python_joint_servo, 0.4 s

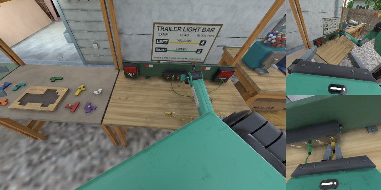R joints 3 29 26 97 -162 69 13, 555 -658 55, 57 -36 -74, -55 -84 -2, 13. L joints 40 44 -7 105 -61 81 -45, 554 240 432, 9 -97 -23, -99 -8 -9, 110. Torso joints 636. Base. Camera 122 -36 663, 56 -30 -77, -47 -88 0
right.servo_j([0.054, 0.510, 0.452, 1.687, -2.830, 1.212, 0.231])
right.gripper.move(0.013)
left.servo_j([0.705, 0.766, -0.119, 1.831, -1.062, 1.413, -0.788])
left.gripper.move(0.110)
torso.move(0.636)
base.move(0.000, 0.000, 0.000)

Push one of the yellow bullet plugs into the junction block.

right.servo_j([0.074, 0.558, 0.406, 1.633, -2.808, 1.174, 0.262])
right.gripper.move(0.000)
left.servo_j([0.707, 0.764, -0.123, 1.826, -1.064, 1.414, -0.790])
base.move(0.000, 0.000, -0.001)
